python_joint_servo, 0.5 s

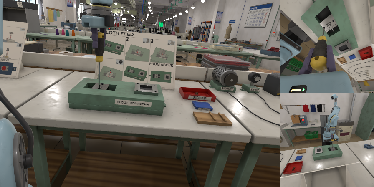R joints -31 32 -52 87 0 87 62, 576 -25 228, 1 -1 -100, 93 -36 1, 31. Torso joints 436. Base. Camera -56 -173 298, 93 -1 -36, 3 -100 8
arm.servo_j([-0.537, 0.556, -0.907, 1.524, 0.002, 1.512, 1.080])
arm.gripper.move(0.031)
torso.move(0.436)
base.move(0.000, 0.000, 0.000)

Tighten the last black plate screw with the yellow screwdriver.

arm.servo_j([-0.622, 0.638, -1.115, 1.550, 0.105, 1.595, 1.633])
arm.gripper.move(0.000)
